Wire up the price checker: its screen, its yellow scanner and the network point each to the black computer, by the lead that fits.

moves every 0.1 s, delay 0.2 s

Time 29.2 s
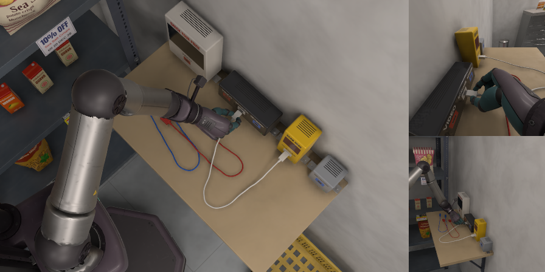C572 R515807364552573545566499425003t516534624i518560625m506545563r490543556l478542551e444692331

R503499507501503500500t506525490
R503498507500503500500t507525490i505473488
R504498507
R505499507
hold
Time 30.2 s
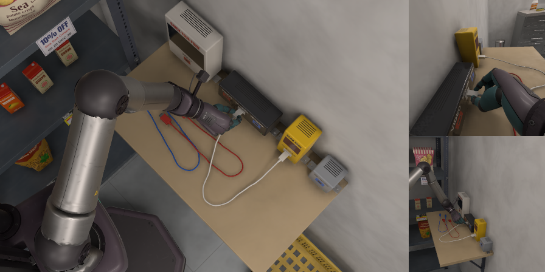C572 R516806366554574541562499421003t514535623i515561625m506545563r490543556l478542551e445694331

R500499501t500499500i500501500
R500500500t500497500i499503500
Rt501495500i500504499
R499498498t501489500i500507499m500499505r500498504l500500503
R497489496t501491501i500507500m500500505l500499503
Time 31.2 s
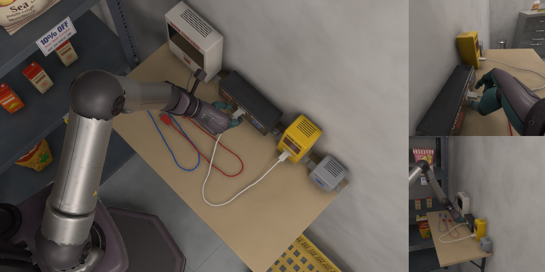C572 R512800366552573544567498425019t515523624i515570626m506545569r490541563l479540557e440687328

R436494505496459493500m500500502r500500502
R435497505498457496500l500500501
R435499505499456499500r500499501
R436501506500455501500
R437505507500455503500
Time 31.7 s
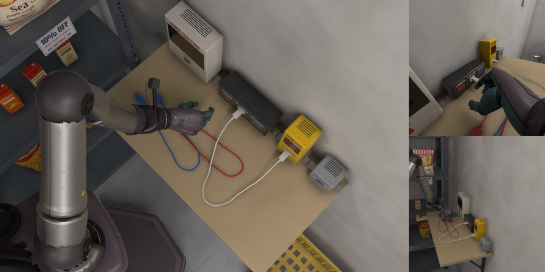C572 R489796368534572561593486465018t515523624i515570626m506543573r490541566l478540559e431682324

R438510507500455506500l501499500
R443515507498458508500
R450519506497462510500
R461518505497470509500e524509502
R472515503497478507500
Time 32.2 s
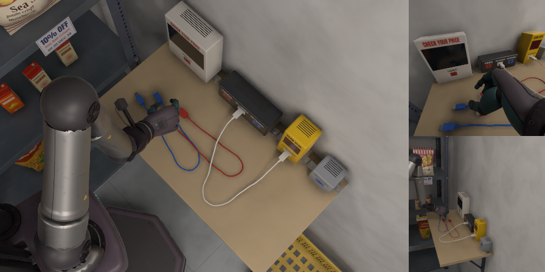C572 R462799372488573567596490527018t515523624i515570626m506543574r490540566l479539559e436680321

R484509502498487504500
hold
hold
R500499499500499500500
hold
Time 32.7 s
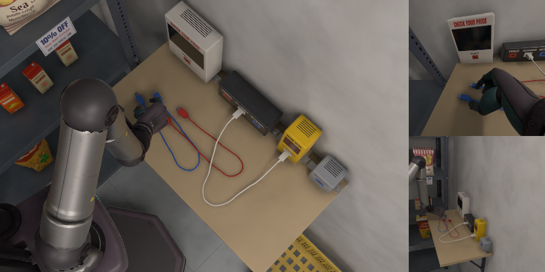C572 R449805373463573557584500555018t515523624i515570626m506543574r490540566l479539559e443682321

hold
hold
R496506505t500503500i500495499
R492513510t501509498i501489497m500500499r500501498l500501499
R489519514t500504499i500495499m500501500r500501500l500501500
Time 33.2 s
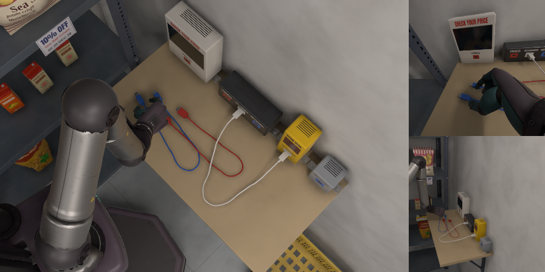C572 R449806374462573557583500555017t515524624i515569626m506543574r490540566l479539559e443683321

R490521514t499500500i499502500m500501501l500500501
R492520510t499497501r500500501
R495516507m500500501
R497510503
hold
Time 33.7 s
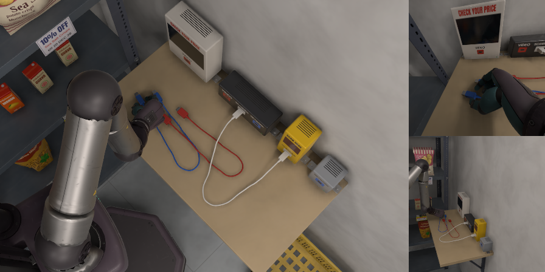C572 R445814379462573556583500555013t515527624i515567625m506544574r490541566l479539560e443691330

hold
hold
Rt499505500i500497500
hold
Rt499505500i500497500
Rt499505500i500496500
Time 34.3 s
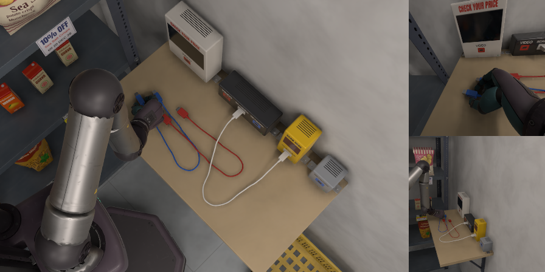C572 R445815380462573557583500555010t516529624i515565625m506544574r490541566l479539560e443692331

hold
Rt499504500i500496500
Rt499505500i501496501
Rt499504498i500497499
Rt500511496i502490496m500500497r500500498l500500498
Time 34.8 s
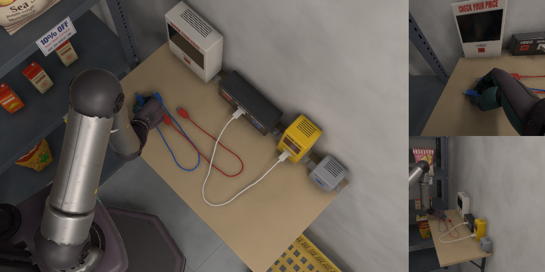C572 R445815380462573557583500555005t516533625i515562625m506544574r490541566l479539560e443692331

Rt501518493i503483493r500500497l501500497
Rt501519493i503482493m500500497
Rm500500497r500500497l501501497
R500498498t500513496i501488496m500500497r500500497
R502490498t500511497i502490497m500500497l500500498
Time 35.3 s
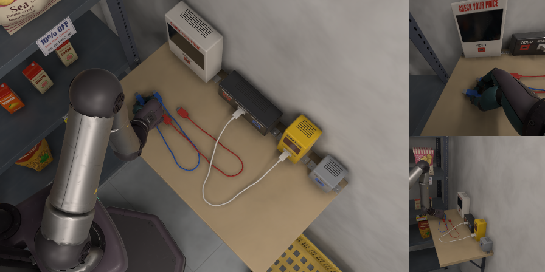C572 R445815380462573557583500555002t516535624i516560625m506544571r490540563l479539557e443692331

R506481496501503500500t500508498i501493498m500500497r500500497l500500498
R518470491501509500500m500500497l500500498
R531465485500517500500m500500497r500500497l500501498
R544464479500524500500m500500497l500501498e485467469
R551468475500529500500
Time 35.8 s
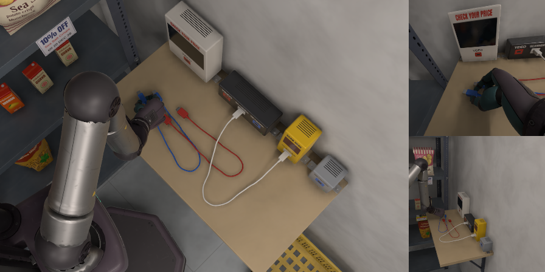C572 R451807377467573560588500548003t516535624i515561625m507544566r491540559l479540553e441684324

R557476472500532500500i501492497m500501498r499501499l500501498
R561485472500534500500t501511496i502490496m500501498
R563493471500535500500t501513496i502488496r500501499l500501499
R564497471500536500500t501515495i502486496r500501499
R564499471500536499500t501517494i502484494
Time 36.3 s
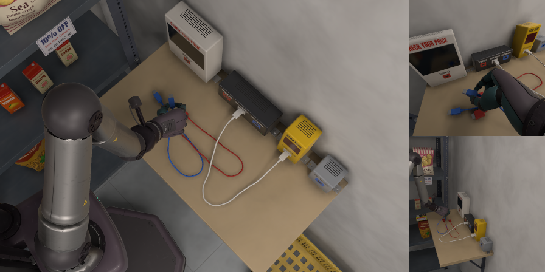C572 R472798368493573568600500510003t516535624i516561625m507545563r490541557l478541551e437677316

R564500472500536499500t502518493i503482493r500502499
R564502473500536499500e496513519
R563506473500535500500e497518523
R558513476500533500500e502524528
R551519479500529500500
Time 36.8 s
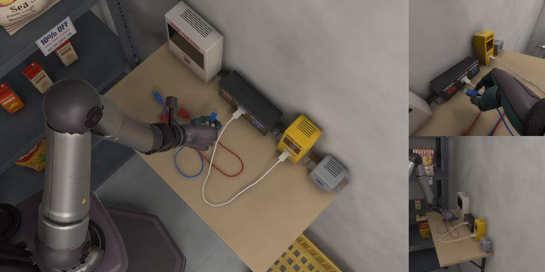C572 R501798357528573562591500459002t516536624i516561625m507545562r490543556l478542551e436679319

R540520483500522500500
R529517487499516500500
R516510492t501512496i502488496
R507505495t500507498i501493498
R502501497500502500500
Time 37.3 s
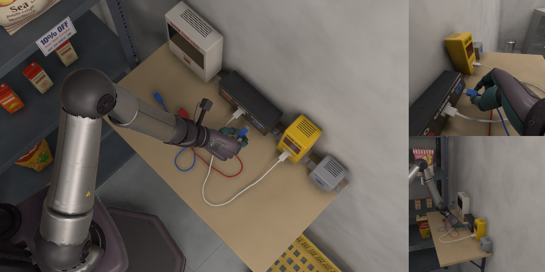C572 R520805349547573549572500430002t516535624i516561625m507545562r490543556l478542551e440689329

hold
hold
hold
R503500504500501500500t500509497i501491497
R506501508
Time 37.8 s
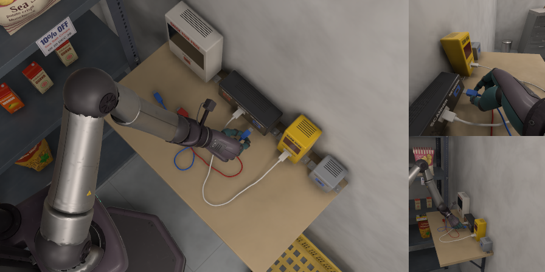C572 R521806348548573548570500429003t516535624i515561625m507545562r490543556l478542551e440690330

R508502510500501500500
R508501509500501500500t501509497
R507500507
R506499505
R504499503
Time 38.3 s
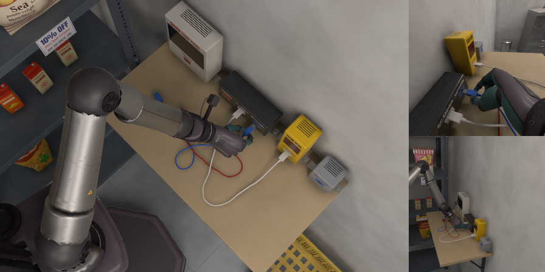C572 R524806352549574547569500428003t516535624i516561625m507545562r490543556l478542551e441692332

hold
Rt501510497i502490497
Rt501512496i502488496
Rt501515495i502486495
Rt502517494i503483494
R501499501t503524491i504477491
R502499503500501500500t504525489i505475489
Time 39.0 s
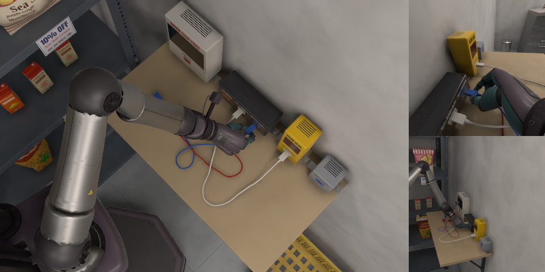C572 R525806353549574546569500427003t516535624i516561625m507545562r490543556l478542551e442693332

R503499505500502500500
R504499506t503525489
R505499507501502500500i505474489
R504499507501502500500
R504498507
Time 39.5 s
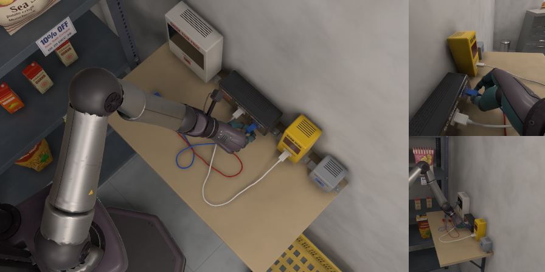C572 R526806354550574545567500426001t515537623i515561625m507545562r490543556l478542551e442693332

R504499508
R504499507t506523490
R504499507
hold
hold
